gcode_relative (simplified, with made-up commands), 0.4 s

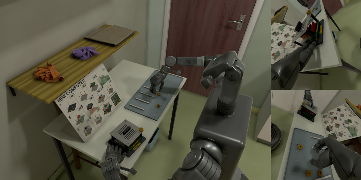R 437 -362 90, 0 1 -100, 46 89 1, 30, tips 15 24 125, 24 69 125, 6 69 126, -10 40 66, -21 39 59. L 426 193 -9, 21 0 -98, -35 93 -7, 29, tips 55 -104 74, 26 -143 97, 4 -153 102, -18 -145 97, -40 -123 85. Base. Camera 43 653 990, 37 -67 -64, -87 -49 0

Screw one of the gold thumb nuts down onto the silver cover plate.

T1 G91 G1 X7.7 Y-53.8 Z-32.9 A0.1 B0.3 C6.3 S29.8
T2 G91 G1 X0.0 Y-0.3 Z0.1 A0.0 B0.0 C0.0 S15.0
T2 M100 (index) 1.3 0.3 -0.5
T2 M100 (middle) -0.3 -0.9 -0.8
